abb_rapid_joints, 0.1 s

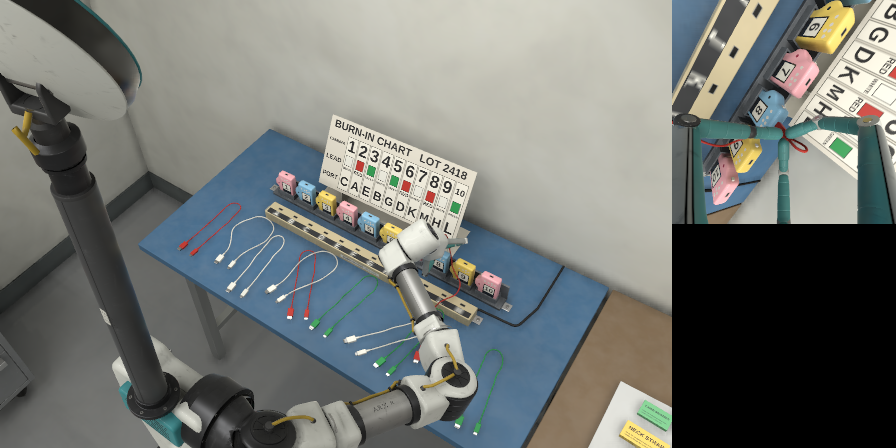R joints 74 31 -80 86 43 -63 54, 831 -119 881, 61 8 -78, 78 9 62, 6, tips 0 -9 166, 8 4 167, -8 4 166. Torso joints 317. Base. Camera -229 -603 2300, 51 41 -75, 58 -81 -4
MoveAbsJ [74.0,31.2,-79.7,85.9,43.5,-63.3,54.2], vmax, fine, tool0;
g_MoveTo 5.5;
Set_thumb [0.0,-8.7,166.3];
Set_index [8.3,4.3,166.7];
Set_middle [-8.4,4.3,166.4];
Set_torso [317.4];
Set_base [0.0,0.0,0.0];

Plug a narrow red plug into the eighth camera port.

MoveAbsJ [74.0,31.6,-79.6,86.7,43.3,-63.5,54.5], vmax, fine, tool0;
g_MoveTo 17.7;
Set_thumb [0.0,-15.5,167.4];
Set_index [13.3,8.3,167.7];
Set_middle [-13.3,7.6,167.7];
Set_base [0.2,-0.1,0.0];
